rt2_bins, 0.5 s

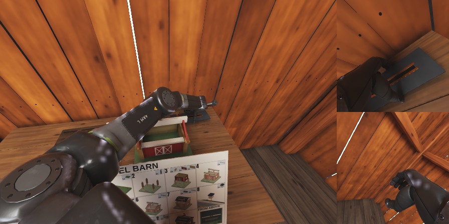R 410 -371 1290, 49 9 -87, 85 15 50, 40, tips 15 20 124, 21 74 125, 4 74 125, -12 75 122, -27 77 109. L 677 284 818, 0 0 -100, -68 -73 0, 89, tips 15 3 125, 25 -101 126, 1 -101 126, -10 -40 66, -22 -39 60. Base. Head 35 42. Camera 67 46 1437, 60 43 -67, 57 -82 -1

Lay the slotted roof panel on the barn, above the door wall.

0 128 128 128 128 128 128 149 128 128 128 128 128 128 128 128 128 128 128 128 128 128 128 128 128 164 128 128 128 58 128 128 128 128 128 128 128 128 128 128 128 128 128 128 128 128 128 128 128 128
